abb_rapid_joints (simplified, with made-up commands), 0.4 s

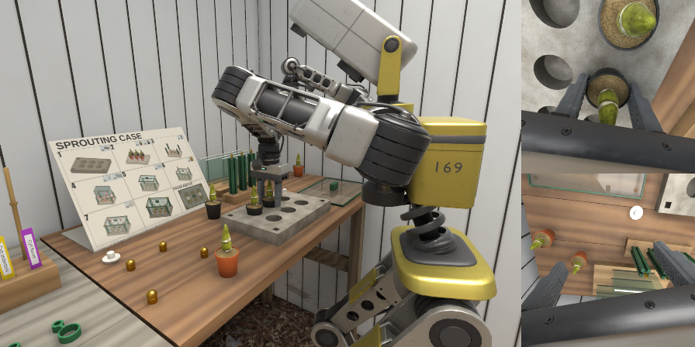R joints 144 77 -115 100 -73 115 -156, 349 -421 1061, 0 0 -100, 0 100 0, 110. L joints 110 -11 -112 87 -67 66 -20, 345 -121 851, 0 0 -100, 94 -33 0, 50. Torso joints 325. Base. Camera 93 696 1156, 31 -92 -25, -95 -32 -2
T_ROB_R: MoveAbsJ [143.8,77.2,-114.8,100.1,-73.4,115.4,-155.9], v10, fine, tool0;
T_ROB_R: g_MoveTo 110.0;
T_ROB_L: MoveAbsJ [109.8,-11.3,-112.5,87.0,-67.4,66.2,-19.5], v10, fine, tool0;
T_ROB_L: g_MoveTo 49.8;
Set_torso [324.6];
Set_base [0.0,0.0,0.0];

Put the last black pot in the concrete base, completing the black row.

T_ROB_L: MoveAbsJ [110.2,-11.1,-112.1,87.0,-67.1,66.6,-19.7], v10, fine, tool0;
T_ROB_L: g_MoveTo 63.8;
Set_base [-0.1,0.0,0.0];
